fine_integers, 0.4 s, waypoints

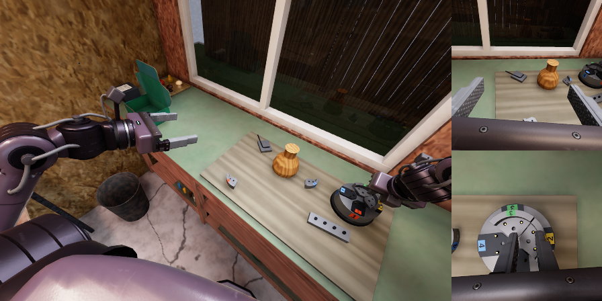R 562 -322 131, 44 -12 -89, -26 -97 0, 21. L 419 270 338, 79 -53 -31, -55 -84 3, 110. Base. Camera 126 28 638, 63 25 -74, 37 -93 0
56180,-32242,13139,29737,-3895,7111,2135,41923,26952,33779,22019,-6250,15773,11000,0,0,0

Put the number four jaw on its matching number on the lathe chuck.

59355,-20974,10314,29591,-9068,1957,2635,42111,27155,33669,22018,-6249,15764,11000,-5,-2,1
